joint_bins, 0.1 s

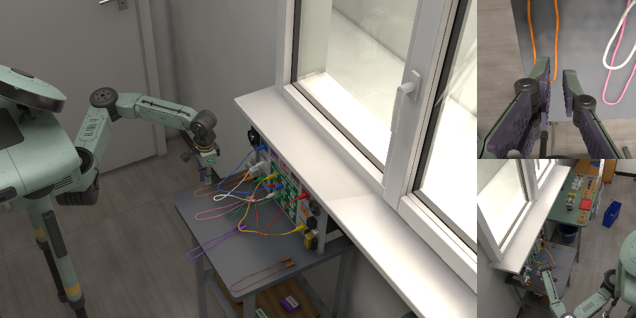R joints -57 95 84 116 -97 -93 -51, 662 -8 841, 0 0 -100, -15 -99 0, 12. Torso joints 611. Base. Camera -63 -1390 2361, 39 63 -68, 84 -54 -1

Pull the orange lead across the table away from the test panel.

129 123 134 127 136 132 130 26 128 128 128 128
